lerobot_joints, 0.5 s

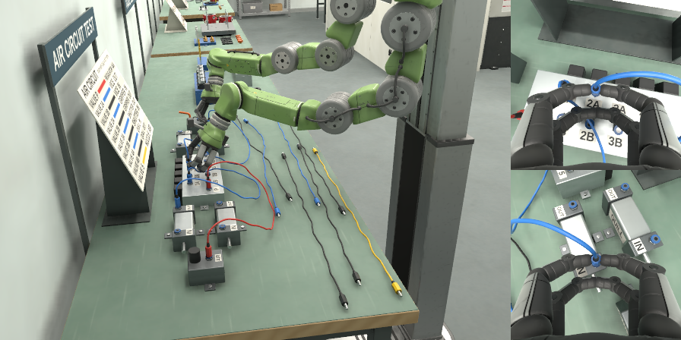R joints 41 20 48 22 77 -125 28, 537 -414 63, 22 53 -82, 93 -37 0, 7, tips 19 -11 130, 18 12 130, -18 5 131, -18 -5 131. L joints -34 2 52 46 2 -88 159, 617 -45 70, 57 8 -82, 14 -99 0, 7, tips 18 11 131, 18 -12 131, -18 -5 130, -18 5 130. Torso joints 761. Base. Camera 613 1318 709, -12 -89 -44, -99 15 -4
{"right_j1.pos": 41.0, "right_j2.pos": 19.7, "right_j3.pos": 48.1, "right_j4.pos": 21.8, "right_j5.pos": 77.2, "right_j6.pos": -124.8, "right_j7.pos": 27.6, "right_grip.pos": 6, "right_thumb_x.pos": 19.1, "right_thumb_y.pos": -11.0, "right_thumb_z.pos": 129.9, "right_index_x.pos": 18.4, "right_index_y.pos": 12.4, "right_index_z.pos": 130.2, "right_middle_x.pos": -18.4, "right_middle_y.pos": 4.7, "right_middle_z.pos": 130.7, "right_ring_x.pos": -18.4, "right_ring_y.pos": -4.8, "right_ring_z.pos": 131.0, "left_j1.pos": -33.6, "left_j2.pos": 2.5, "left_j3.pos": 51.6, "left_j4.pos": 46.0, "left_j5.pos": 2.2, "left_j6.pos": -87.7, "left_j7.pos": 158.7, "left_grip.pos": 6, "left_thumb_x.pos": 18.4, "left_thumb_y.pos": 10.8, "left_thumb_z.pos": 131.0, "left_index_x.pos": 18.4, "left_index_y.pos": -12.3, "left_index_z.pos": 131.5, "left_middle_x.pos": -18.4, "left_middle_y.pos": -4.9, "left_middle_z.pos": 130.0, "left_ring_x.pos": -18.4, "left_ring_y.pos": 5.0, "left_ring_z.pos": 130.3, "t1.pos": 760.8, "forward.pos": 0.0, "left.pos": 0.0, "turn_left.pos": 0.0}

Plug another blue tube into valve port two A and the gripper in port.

{"right_j1.pos": 40.9, "right_j2.pos": 19.7, "right_j3.pos": 48.1, "right_j4.pos": 21.8, "right_j5.pos": 77.1, "right_j6.pos": -124.8, "right_j7.pos": 27.6, "right_grip.pos": 0, "right_thumb_x.pos": 18.9, "right_thumb_y.pos": 5.8, "right_thumb_z.pos": 117.9, "right_index_x.pos": 20.4, "right_index_y.pos": -15.6, "right_index_z.pos": 109.2, "right_middle_x.pos": -18.4, "right_middle_y.pos": -21.8, "right_middle_z.pos": 107.8, "right_ring_x.pos": -18.4, "right_ring_y.pos": 22.4, "right_ring_z.pos": 107.6, "left_j1.pos": -33.4, "left_j2.pos": 2.4, "left_j3.pos": 50.8, "left_j4.pos": 45.8, "left_j5.pos": 1.8, "left_j6.pos": -86.5, "left_j7.pos": 158.4, "left_grip.pos": 0, "left_thumb_x.pos": 18.0, "left_thumb_y.pos": 0.7, "left_thumb_z.pos": 124.8, "left_index_x.pos": 18.4, "left_index_y.pos": 4.7, "left_index_z.pos": 122.4, "left_middle_x.pos": -18.4, "left_middle_y.pos": 8.2, "left_middle_z.pos": 121.9, "left_ring_x.pos": -18.4, "left_ring_y.pos": -8.0, "left_ring_z.pos": 122.2, "t1.pos": 760.8, "forward.pos": 0.1, "left.pos": 0.0, "turn_left.pos": 0.0}
